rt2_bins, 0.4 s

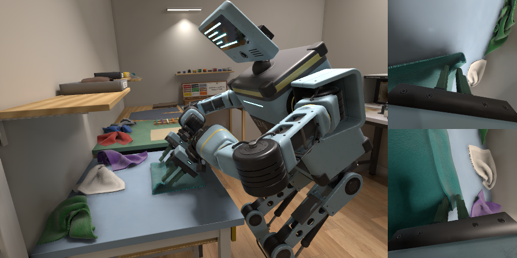R 538 -96 793, 70 21 -68, 69 0 72, 18. L 538 89 792, 72 -10 -69, 69 0 72, 18. Base. Camera 570 818 1162, -18 -95 -25, -98 19 -5

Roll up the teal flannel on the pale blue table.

0 115 128 142 128 139 128 194 115 128 142 128 139 128 192 128 128 128
